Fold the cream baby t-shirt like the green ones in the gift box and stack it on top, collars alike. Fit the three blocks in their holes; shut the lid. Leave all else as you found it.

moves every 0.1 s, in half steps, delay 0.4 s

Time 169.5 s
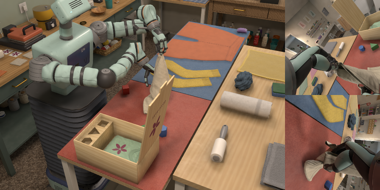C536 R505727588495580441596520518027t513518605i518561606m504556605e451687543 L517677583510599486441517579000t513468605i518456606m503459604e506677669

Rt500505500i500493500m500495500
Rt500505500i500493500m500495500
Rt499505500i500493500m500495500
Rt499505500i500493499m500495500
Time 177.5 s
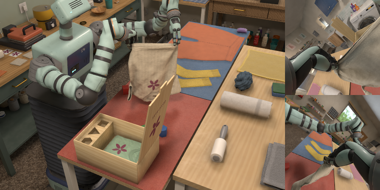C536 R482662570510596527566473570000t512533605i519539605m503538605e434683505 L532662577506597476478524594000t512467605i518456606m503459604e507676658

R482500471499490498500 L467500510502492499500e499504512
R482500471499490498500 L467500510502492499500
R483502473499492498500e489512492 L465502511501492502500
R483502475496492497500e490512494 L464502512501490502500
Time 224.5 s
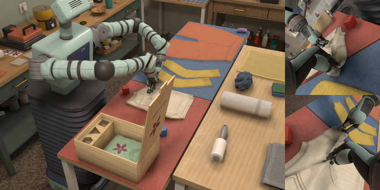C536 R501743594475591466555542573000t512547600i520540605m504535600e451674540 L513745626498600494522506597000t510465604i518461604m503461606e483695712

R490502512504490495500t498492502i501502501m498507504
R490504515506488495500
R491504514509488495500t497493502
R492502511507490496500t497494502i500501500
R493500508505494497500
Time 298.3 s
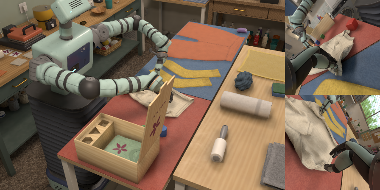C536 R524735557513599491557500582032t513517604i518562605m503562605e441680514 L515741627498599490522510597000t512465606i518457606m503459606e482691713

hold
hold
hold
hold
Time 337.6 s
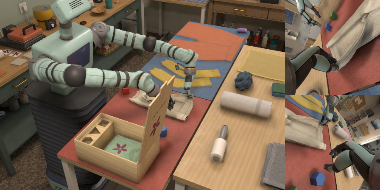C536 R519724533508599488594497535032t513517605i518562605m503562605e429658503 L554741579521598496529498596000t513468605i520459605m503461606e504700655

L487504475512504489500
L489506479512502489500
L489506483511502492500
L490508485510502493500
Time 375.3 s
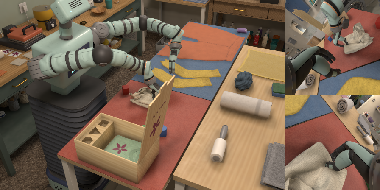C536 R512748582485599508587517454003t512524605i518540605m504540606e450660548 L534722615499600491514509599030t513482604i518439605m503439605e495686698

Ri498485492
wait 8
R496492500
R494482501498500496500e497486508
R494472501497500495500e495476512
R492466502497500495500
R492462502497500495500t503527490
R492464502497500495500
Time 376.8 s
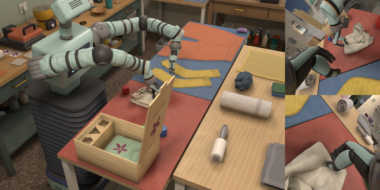C536 R511747582486599508587516454003t512524605i518540605m504540606e449658548 L534722615499600491514509599030t513482604i518439605m503439605e495686698

R494470501
R496474500499500498500
R496484500i497484492
hold
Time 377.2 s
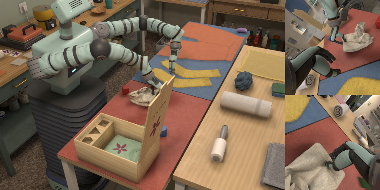C536 R511740583490599505588512454003t512524605i518540605m504540606e447651549 L534722615499600491514509599030t513482604i518439605m503439605e495686698

R497496499
Rt503528489
hold
hold
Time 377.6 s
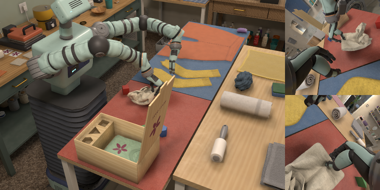C536 R510737583490599505588511454003t512524605i518540605m504540606e446649549 L534722615499600491514509599030t513482604i518439605m503439605e495686698

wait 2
R494488501499500498500
R490478503498500496500
R486472503
R484468504498500496500
R485464506
R487460505498500496500
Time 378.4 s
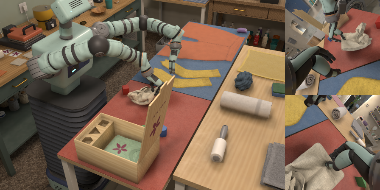C536 R510735583491600505588510453003t512524605i518540605m504540606e446647550 L534722615499600491514509599030t513482604i518439605m503439605e495686698

R486458503498500496500
R486454503497500495500
R488450502497500495500
R489450501497500495500
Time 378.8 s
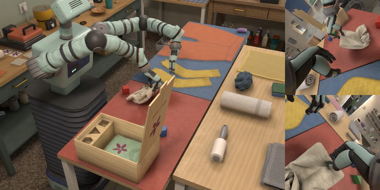C536 R507729584494600503588507453003t512524605i518540605m504540606e443641550 L534722615499600491514509599030t513482604i518439605m503439605e495686698

R490450498497500495500
R489450497497500495500
R488452495497500495500
R489452492496500493500
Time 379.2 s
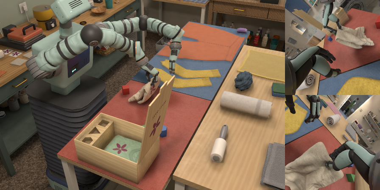C536 R505719585498600501588503453003t512525605i518540605m504540606e438634550 L534722615499600491514509599030t513482604i518439605m503439605e495686698

R489454492496500493500
R491456491497500495500
R492462493498500496500
R492466493498500496500
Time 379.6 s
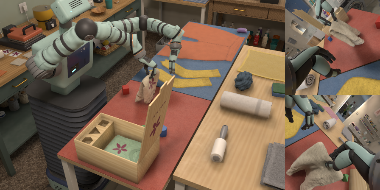C536 R504709584502600499588498453003t512525605i518540605m504540606e434628549 L534722615499600491514509599030t513482604i518439605m503439605e495686698

R492470493498500496500i497483491
R492476493498500496500
R495484496
hold
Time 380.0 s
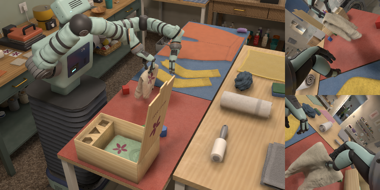C536 R503700582506600497588494453003t512525605i518540605m504540606e429623548 L534722615499600491514509599030t513482604i518439605m503439605e495686698

hold
hold
hold
hold
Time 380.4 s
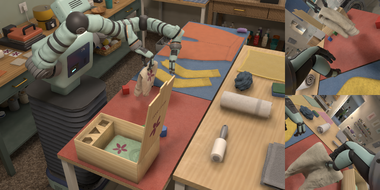C536 R502696581508600496588491453003t512525605i518540605m504540606e428622547 L534722615499600491514509599030t513482604i518439605m503439605e495686698

hold
hold
hold
hold
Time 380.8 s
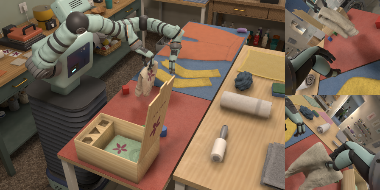C536 R502696581508600496588492453003t512525605i518540605m504540606e428622548 L534722615499600491514509599030t513482604i518439605m503439605e495686698

hold
hold
hold
hold
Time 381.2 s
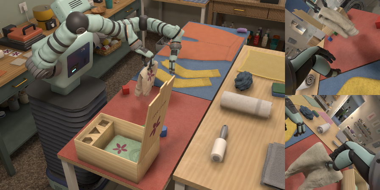C536 R502696581508600496588491453003t512525605i518540605m504540606e428622548 L534722615499600491514509599030t513482604i518439605m503439605e495686698

hold
hold
hold
hold
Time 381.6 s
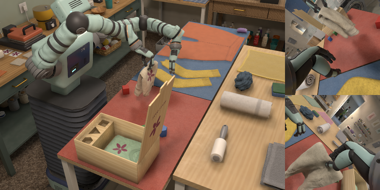C536 R502696581508600496588491453003t512525605i518540605m504540606e428622548 L534722615499600491514509599030t513482604i518439605m503439605e495686698

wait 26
R494488492499500498500
R493480483498500496500
R492476477
R492474475498498496500e484488486
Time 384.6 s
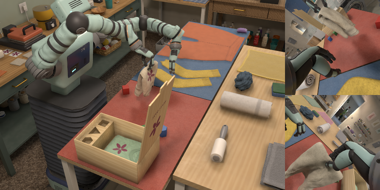C536 R502696581508600496588492453003t512525605i518540605m504540606e428622548 L534722615499600491514509599030t513482604i518439605m503439605e495686698

R491472473498498496500
R491470473498498496500
R491470471497500495500
R491470466497500495500
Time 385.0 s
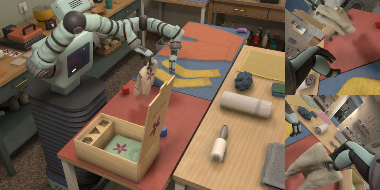C536 R501692577510599495588489454003t512525605i518540605m504540606e424619545 L534722615499600491514509599030t513482604i518439605m503439605e495686698

R490470464497498495500
R489470463497498495500
R489470458497498495500
R488472456497498495500
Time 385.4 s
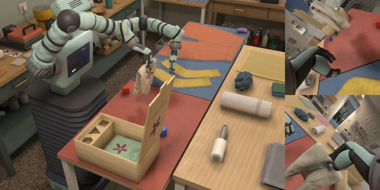C536 R500686571513599493588485455003t512525605i518540605m504540606e420617540 L534722615499600491514509599030t513482604i518439605m503439605e495686698

R489476454497500495500
R488480452496500493500
R489482449496498493500
R487482446496498493500e481518442
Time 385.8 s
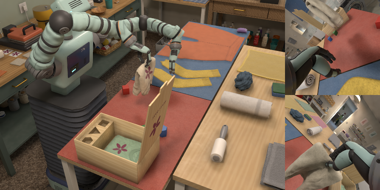C536 R498681562517598492588481457003t512525605i518540605m504540606e414615532 L534722615499600491514509599030t513482604i518439605m503439605e495686698

R487482441496498493500e480522440
R488482438496500493500
R486484439496500493500
R486484439495498491500
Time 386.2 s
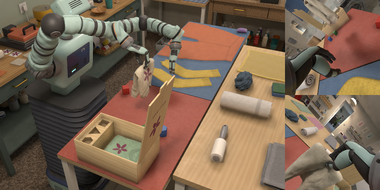C536 R497677551522597490587475458003t512525605i518540605m504540606e408616522 L534722615499600491514509599030t513482604i518439605m503439605e495686698

R487486437495498491500
R488488434495500491500
R488490434495500491500
R487492437496498493500
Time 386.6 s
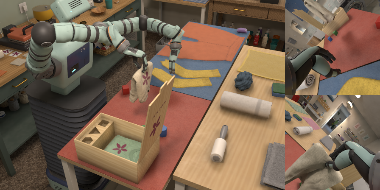C536 R495674537528595487586469460002t512525605i518540605m504540606e401620512 L534722615499600491514509599030t513482604i518439605m503439605e495686698

R487494437496498493500
R489494436495498491500
R489496436497498490500
R488498438497498490500
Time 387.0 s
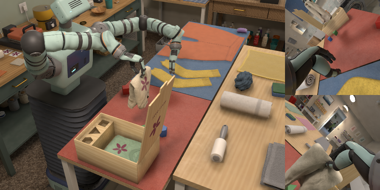C536 R493672523534593485585463462002t512525605i518540605m504540606e393625503 L534722615499600491514509599030t513482604i518439605m503439605e495686698

R486498439495500491500e470524477
R486498439495500491500e472522481
R488500443495498491500
R491500444495498491500
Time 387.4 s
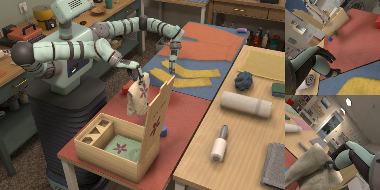C536 R491672509540590483582456464002t512525605i518540605m504540606e386631495 L534722615499600491514509599030t513482604i518439605m503439605e495686698

R492500446497498490500
R491500448498498492500
R493500452496498493500
R496500457496500493500
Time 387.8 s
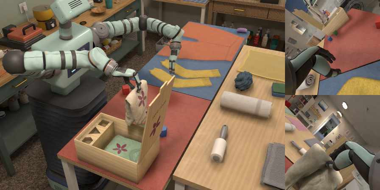C536 R490672496546587480580450466002t512525605i518540605m504540606e379637491 L533722615499600491514509599030t513482604i518439605m503439605e495686698

R498504462496500493500
R501506463497500495500
R503512467499500494500
R502516470499500494500
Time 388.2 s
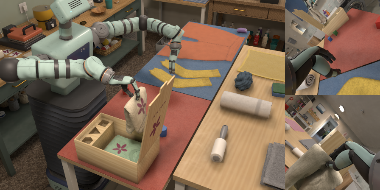C536 R489673485551583479577445469002t512525605i518540605m504540606e375641488 L533722615499600491514509599030t513482604i518439605m503439605e495686698

R502516474497500495500
R503516476497500495500
R505516479
R504514482498500496500
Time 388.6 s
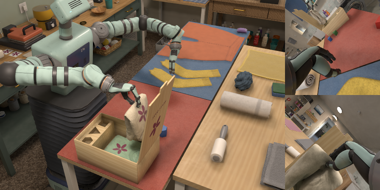C536 R490676477555581478575441469002t512525605i518540605m504540606e375645486 L534722615499600491514509599030t513482604i518439605m503439605e495686698

R502508490
hold
hold
hold
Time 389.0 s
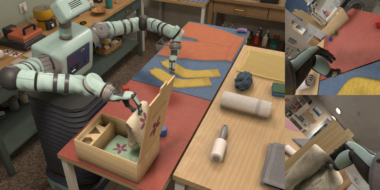C536 R491680472557579477573439470002t512525605i518540605m504540606e376648485 L533722615499600491514509599030t513482604i518439605m503439605e495686698

hold
hold
R496496502
hold
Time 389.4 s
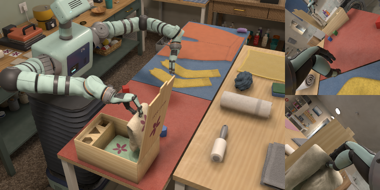C536 R492681472557579477573438470002t512525605i518540605m504540606e376648485 L533722615499600491514509599030t513482604i518439605m503439605e495686698

hold
hold
hold
R498496501
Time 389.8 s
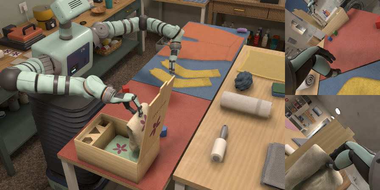C536 R491681472557579477573438470002t512525605i518540605m504540606e376648485 L534722615499600491514509599030t513482604i518439605m503439605e495686698

hold
hold
hold
hold
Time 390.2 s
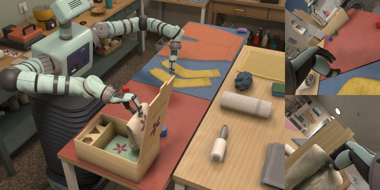C536 R491680472557579477573438470002t512525605i518540605m504540606e376648485 L533722615499600491514509599030t513482604i518439605m503439605e495686698

hold
hold
R496496502503500505500
R497496504506500511500e513476511
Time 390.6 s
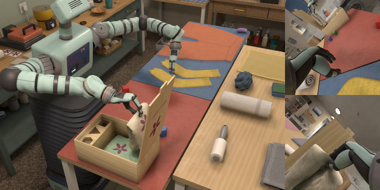C536 R492680472557579477573438470002t512525605i518540605m504540606e376648485 L533722615499600491514509599030t513482604i518439605m503439605e495686698

R497496504506500515500
R498494501507500519500
R498496501508500520500e519480510
R496496502509500522500e522488507
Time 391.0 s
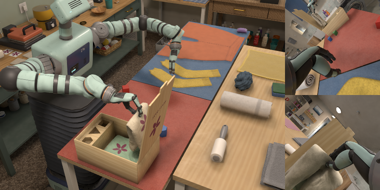C536 R491681472554581479575442469002t512525605i518540605m504540606e377646486 L533722615499600491514509599030t513482604i518439605m503439605e495686698

R496498502511500526500
R498500501509500527500e532488510
R499502503510500528500
R499504503512500528500
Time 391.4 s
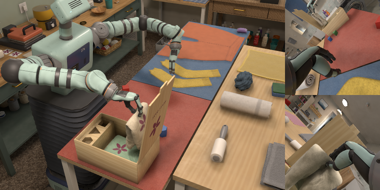C536 R491681472541590484583456466002t512525605i518540605m504540606e380641488 L534722615499600491514509599030t513482604i518439605m503439605e495686698

R499504503512500528500
R497508504512500528500
R497512504511500526500
R499516503510500524500
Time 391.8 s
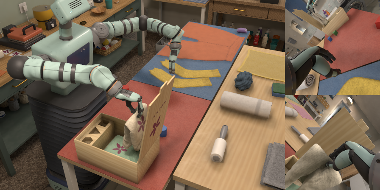C536 R491682473521597491590477463002t512525605i518540605m504540606e386639490 L534722615499600491514509599030t513482604i518439605m503439605e495686698

R501516502509500522500
R498514501506500520500
R498512501506500515500
R498510501505500513500
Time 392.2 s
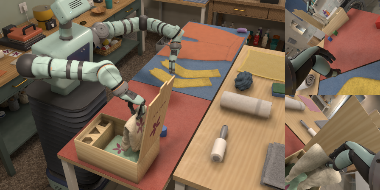C536 R490685473501600500593499462002t512525605i518539605m504540606e394639492 L533722615499600491514509599030t513482604i518439605m503439605e495686698

R498504501502500508500
hold
hold
R496496500
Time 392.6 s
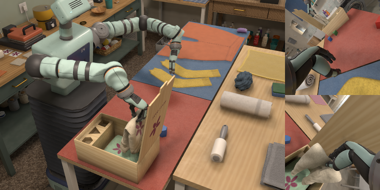C536 R490689474488599505592513463002t512525605i518539605m504539606e400640493 L534722615499600491514509599030t513482604i518439605m503439605e495686698

hold
hold
hold
hold
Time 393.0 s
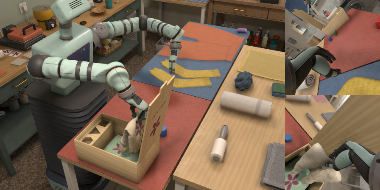C536 R490689474487599505592514463002t512525605i518539605m504539606e401640494 L533722615499600491514509599030t513482604i518439605m503439605e495686698

hold
hold
hold
hold
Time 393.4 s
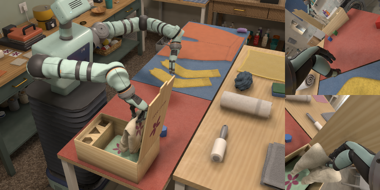C536 R490689474487599505592514463002t512525605i518539605m504539606e401640494 L534722615499600491514509599030t513482604i518439605m503439605e495686698

hold
hold
hold
hold
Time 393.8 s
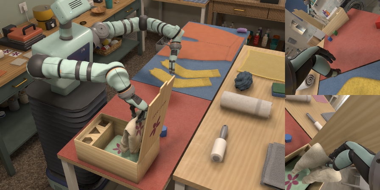C536 R490689474487599505592514463002t512525605i518539605m504539606e401640493 L534722615499600491514509599030t513482604i518439605m503439605e495686698

hold
hold
hold
R496494502
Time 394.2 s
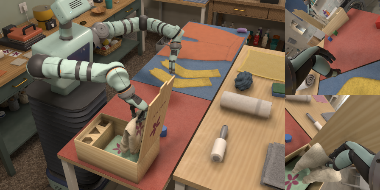C536 R490689474487599505592514463002t512525605i518539605m504539606e401640493 L534722615499600491514509599030t513482604i518439605m503439605e495686698

R495484503500500496500
R493472504498500492500
R492464506497500490500
R490462507494500489500e484484504
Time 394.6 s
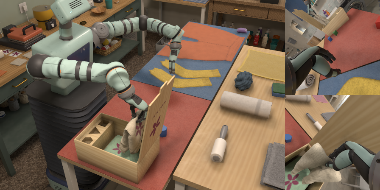C536 R490689474487599505592514463002t512525605i518539605m504539606e401640494 L534722615499600491514509599030t513482604i518439605m503439605e495686698

R491460509494500489500e482482505
R495460512496500488500e481488503
R495466512495500487500e483490502
R497472511495500487500
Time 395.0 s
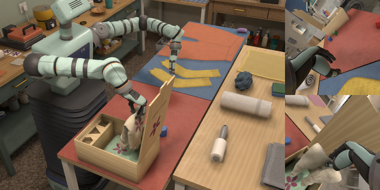C536 R489682474494600502593506463002t512525605i518539605m504539606e396638494 L533722615499600491514509599030t513482604i518439605m503439605e495686698

R499478512496500488500
R500486513496500488500
R503490519496498493500
R508492523497498495500
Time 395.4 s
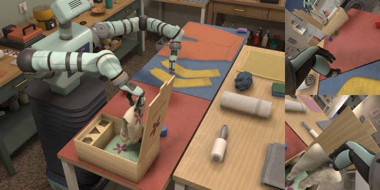C536 R489675477504600499593496462002t512525605i518539605m504540606e391635494 L534722615499600491514509599030t513482604i518439605m503439605e495686698

R514494531
R517496536498500496500
R520496542499500494500
R522494547499500494500
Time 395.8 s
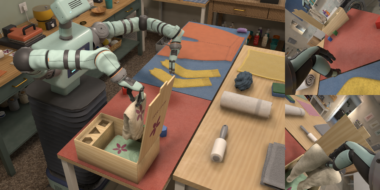C536 R491673480510599496592489463002t512525605i518539605m504540606e390634494 L533722615499600491514509599030t513482604i518439605m503439605e495686698

R524494551497498495500
R528494553497498495500
R529496555499500494500e534482527
R528498558499500494500
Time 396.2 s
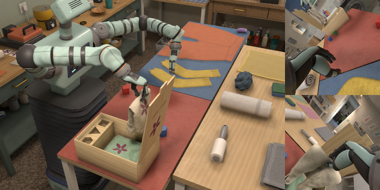C536 R496673489513599495592486463002t512525605i518539605m504540606e393631497 L534722615499600491514509599030t513482604i518439605m503439605e495686698

R527496556497498495500
R528496553497498495500
R528498549499498494500
R529502546498498492500
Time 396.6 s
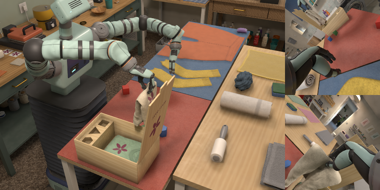C536 R502673501517598493591481464002t512525605i518539605m504540606e399628502 L534722615499600491514509599030t513482604i518439605m503439605e495686698

R532506544498500492500
R537510544498500492500e545498535
R541514544498498492500
R543516543498498492500
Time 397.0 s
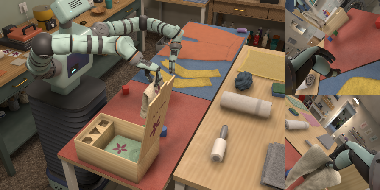C536 R510673512522597492591477466002t512525605i518539605m504540606e406626508 L534722615499600491514509599030t513482604i518439605m503439605e495686698

R543520539498500492500
R544522536497500490500
R544524533495498491500
R544526531495498491500
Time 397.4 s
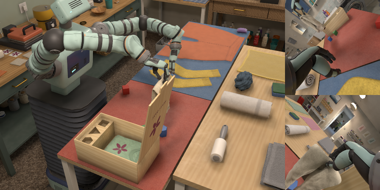C536 R519677522527596490590472466002t512525605i518539605m504540606e415626515 L534722615499600491514509599030t513482604i518439605m503439605e495686698

R542528528498500492500
R537526523498500492500e541526531
R521516514499498494500
hold
